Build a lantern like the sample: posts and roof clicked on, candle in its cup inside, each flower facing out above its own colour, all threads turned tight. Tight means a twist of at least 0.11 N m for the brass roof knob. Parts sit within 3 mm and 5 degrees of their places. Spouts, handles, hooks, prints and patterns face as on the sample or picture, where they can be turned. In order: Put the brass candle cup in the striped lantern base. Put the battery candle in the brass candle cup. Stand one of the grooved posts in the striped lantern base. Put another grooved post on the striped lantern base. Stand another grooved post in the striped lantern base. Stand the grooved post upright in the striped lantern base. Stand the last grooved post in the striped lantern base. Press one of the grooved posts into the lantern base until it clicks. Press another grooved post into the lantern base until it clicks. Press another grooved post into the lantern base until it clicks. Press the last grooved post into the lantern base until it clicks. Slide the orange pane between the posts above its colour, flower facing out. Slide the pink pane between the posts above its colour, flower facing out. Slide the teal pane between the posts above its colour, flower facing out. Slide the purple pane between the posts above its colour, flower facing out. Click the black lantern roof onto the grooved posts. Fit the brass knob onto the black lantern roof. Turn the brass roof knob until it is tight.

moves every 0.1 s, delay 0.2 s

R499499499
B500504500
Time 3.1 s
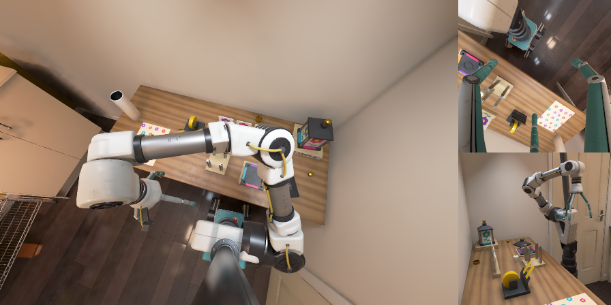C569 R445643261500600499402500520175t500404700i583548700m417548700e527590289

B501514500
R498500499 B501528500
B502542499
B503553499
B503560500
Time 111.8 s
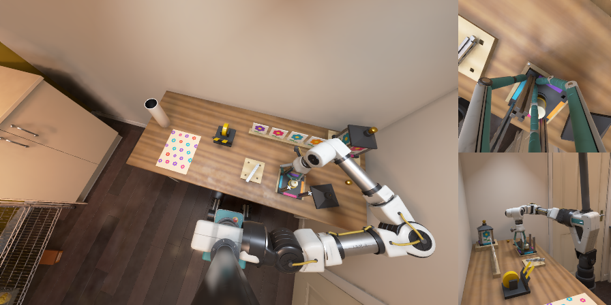C569 R583712299492600499596508473030t500469699i514508699m485508699e641640228

R497497500t500504501i503501501m495504501
R495494500t500504501
R493486500t500504500m496504501e499493500
R494475500t500503500
R496460500m501500500
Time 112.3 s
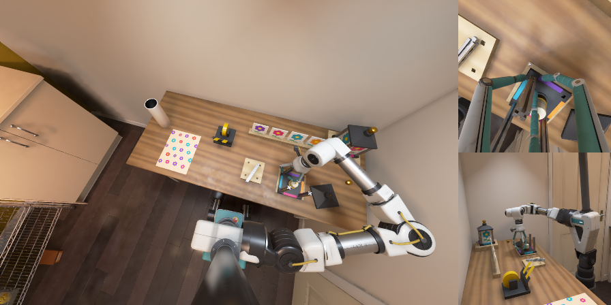C569 R582710299492600499596508473038t500474700i521512700m478513700e641639229

R498447500m501499500
R499437500
R499433499m501499500
R491441498500497500500e495480506
R479458495501491500500e494479508
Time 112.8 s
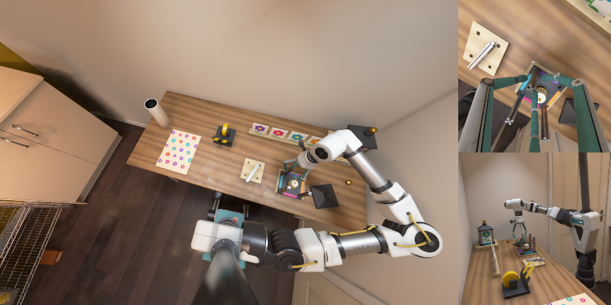C569 R582689300492600500596508473037t500475700i521512700m478513700e640633231

R463481493501483500500e493483516
R450502491501474499500e492486524
R442517490502467499500e489488531
R438524490502461498500
R437527488502458498500
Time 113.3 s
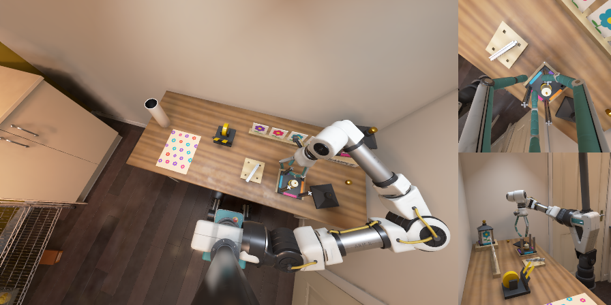C569 R567682298493600499600507499036t500475700i521512700m479512700e636625239

R437528488502457498500
R438529488502457498500e474490552
R438530488502459498500e469491555
R442530489502463498500e466493554
R449531490501468498500e465498551
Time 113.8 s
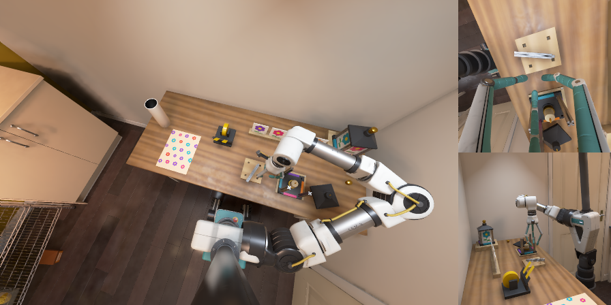C569 R543694294498600499583503556036t500475700i521512700m479512700e626619261

R461529492501476499500e470501539
R474526494501484500500e482507526
R485519496501491500500
R493511498
hold
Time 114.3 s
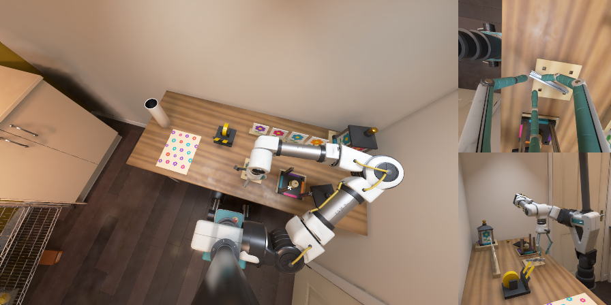C569 R528706291500600500560500580036t500475700i521512700m479512700e614618278

hold
hold
hold
R499504499
R499510499500501500500
R499516499
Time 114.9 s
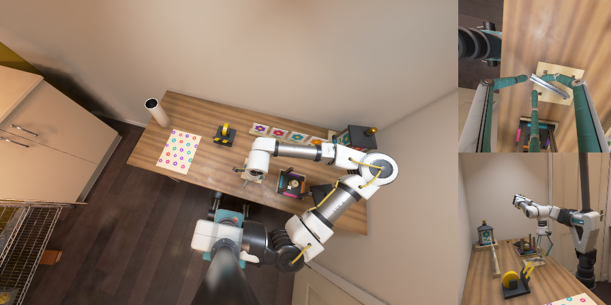C569 R528708291500600500559500581036t500475700i521512700m479512700e614619279

R499517500
R499514500
R499510500
R499506499
hold
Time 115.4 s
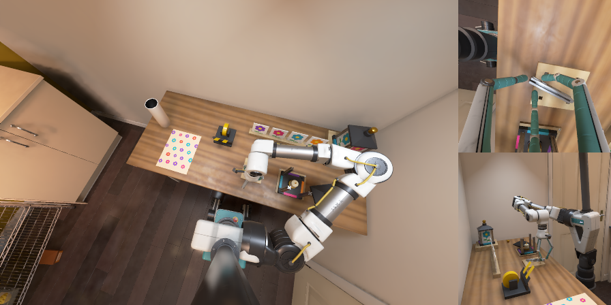C569 R528714291500600500560500580036t500475700i521512700m479512700e614622281

hold
hold
Ri496498500m503498501
Ri497499501
Ri497499501
Ri497498501m503498501
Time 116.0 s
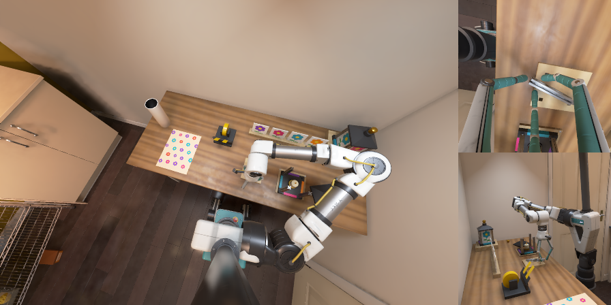C569 R528715291500600500560500580033t500475700i519511700m481511700e613623282

Ri496498501m504498501
Ri496497500m504498500
Ri495497499m505497499
Ri494497499m506497499
Ri495497499m505497499
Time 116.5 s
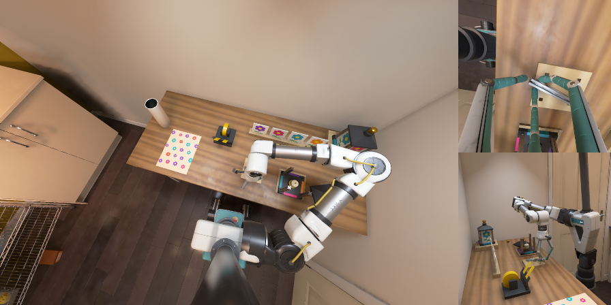C569 R528715291500600500560500580025t500475700i514508701m486508701e614623282

Ri495498499m505497499
Ri494498499
Ri492499498m505498499
Ri491500498
Ri490500497
Ri498500500m504499499
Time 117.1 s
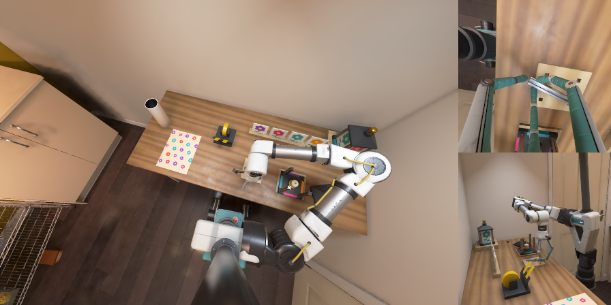C569 R528715291500600500560500580022t500475700i512506701m487506701e614623282

Rm504499499
R499495499i499500500
R498487499
R499479501i497499499
R501475503i498499499m502500499e506489488
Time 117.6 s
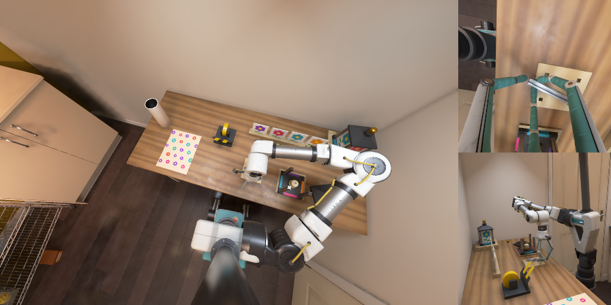C569 R528714291500600500560500580023t500475700i513506701m487506701e614622281

R503474505
R504475507
R505476508
R506477510
R507478511
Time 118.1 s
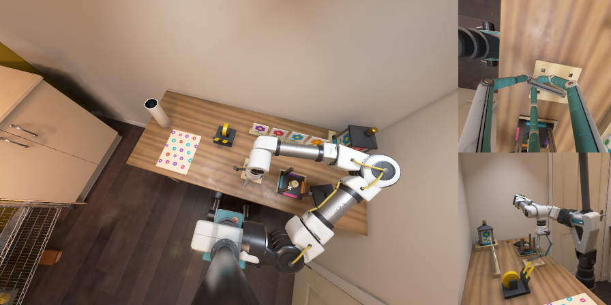C569 R529704293500600500560500580023t500475700i513506701m486506701e615618277

R508479513
R509480513
R510481514
R511483515e508498489
R512484517
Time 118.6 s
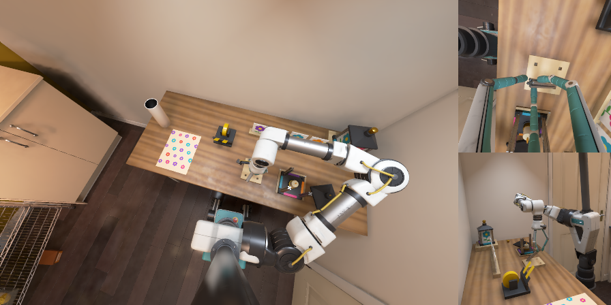C569 R533696298500600500560500580023t500475700i513506701m486506701e618617273

R512486517
R512488518
R512489519
R513491519
R514493520
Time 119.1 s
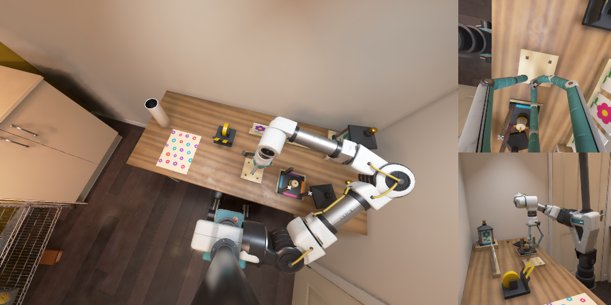C569 R538690305500600500560500580023t500475700i513506701m486506701e620617270

R514495520
R511497516
R506497510
R502498504
hold
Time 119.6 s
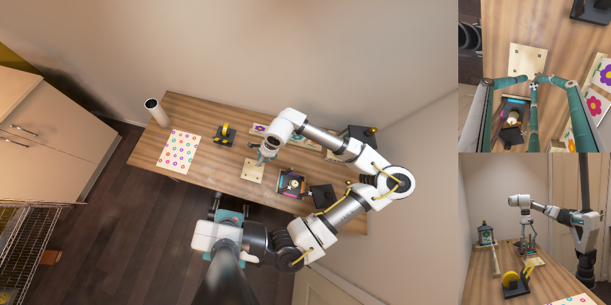C569 R544688313500600500560500580023t500475700i513506701m486506701e621619269

hold
hold
R499501499
R498502499
R499504499e502500497
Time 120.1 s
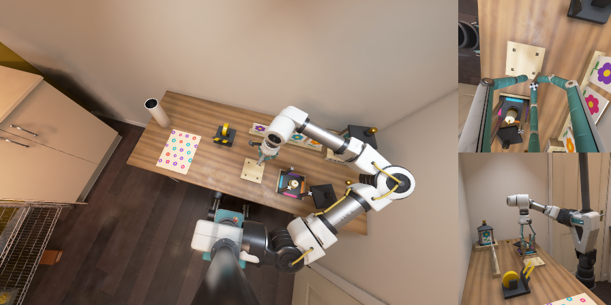C569 R544688314500600500560500580023t500475700i513506701m486506701e621619270

R499505499e502502498
R500505500e502502498
R500505501
R501506502
R501508502
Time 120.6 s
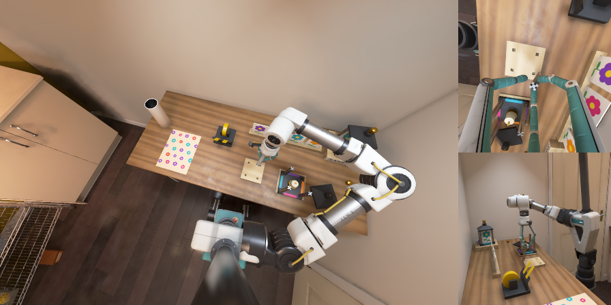C569 R545690314500600500560500580023t500475700i513505701m487506701e621619269

R501511501
R500514500
R499519499
R499523499
R499525499
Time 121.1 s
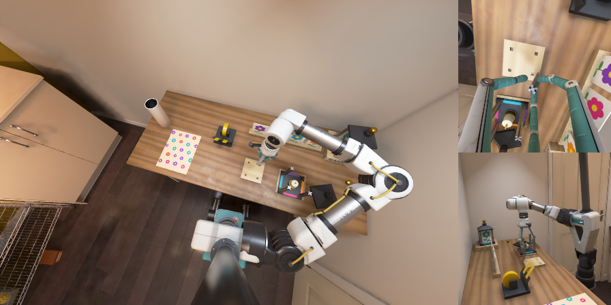C569 R545695315500600500560500580023t500475700i513505701m487506701e622621270

R499525499
R499522499
R499518499
R499511500e502503499
Re500501499
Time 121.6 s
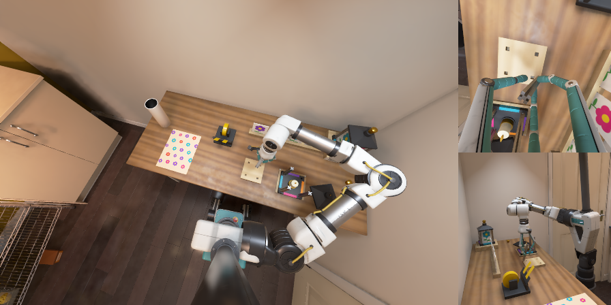C569 R545705315500600500560500580023t500475700i513505701m487506701e622626272

R499501500500500500500
hold
hold
hold
Rt500501501
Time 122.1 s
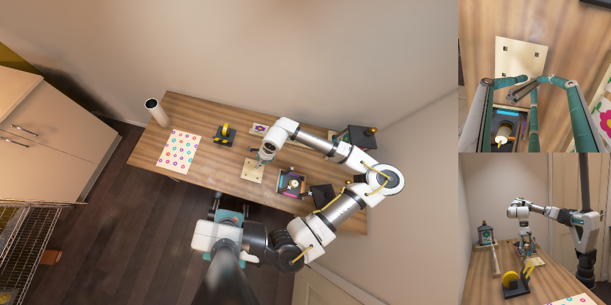C569 R545707315500600500560500580022t500475700i513505701m487506701e622626272

Ri499500500m501500500
hold
hold
Rt500501500
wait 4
Rt500508499i495500498m504500498
hold
Rt500507499m504500499
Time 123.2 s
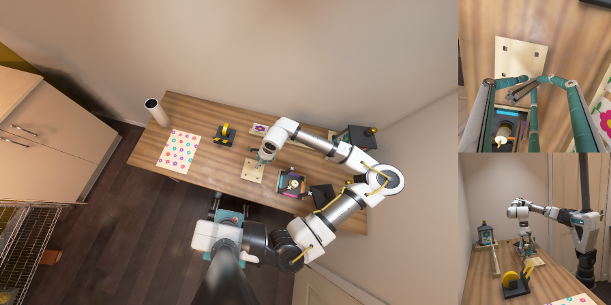C569 R545707315500600500560500580021t500477700i513505701m486506701e622626272

Rt500506500i497500499m503500499
Rt500505500i497500499
Rt500501500i496499499m505499499
Rt500503498i490495496m510495496
Ri489494496m511494496
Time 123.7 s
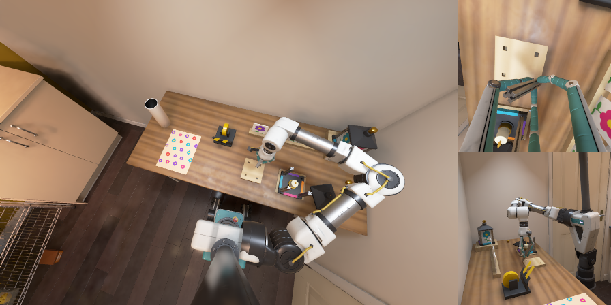C569 R545707315500600500560500580015t500488700i512506700m486507700e622626272

Rt500504498i489495496m510495496
Ri490497497m509497497
hold
hold
R500492500499503501500t500506499i487495496m513496496
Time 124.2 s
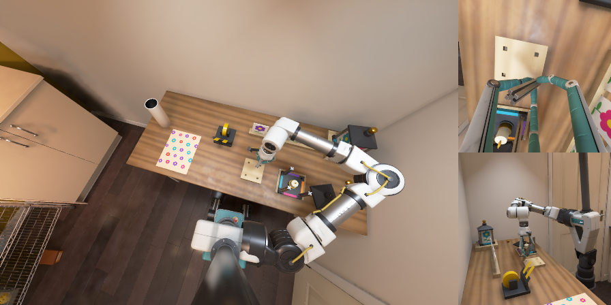C569 R545707315500600500560500580013t500488699i512505700m487505700e622626272

R502486501499508503500t500506498i486495495
R509482503498514505500m514495495
R517483505498518506500
R532486509498521507500i487495495
R547490514498522507500m513496495
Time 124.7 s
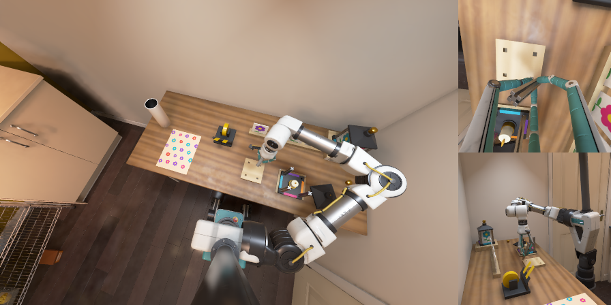C569 R547703316496600499567504574012t500489698i511505700m487506700e625626268

R560494516497523507500e527517457
R566497516497523507500e526517456
R570498511497523507500e524518454
R571499503498523507500e522520451
R572500491498523507500e522523446
